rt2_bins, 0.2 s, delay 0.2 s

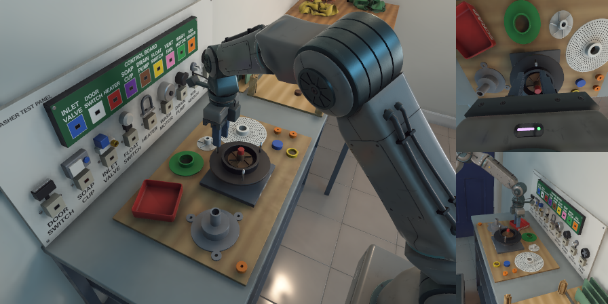R 604 -170 990, 1 0 -100, 11 -99 0, 33. Base. Camera 275 358 1527, 36 -63 -69, -85 -53 4

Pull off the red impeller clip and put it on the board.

0 118 125 116 128 128 128 179 128 128 128
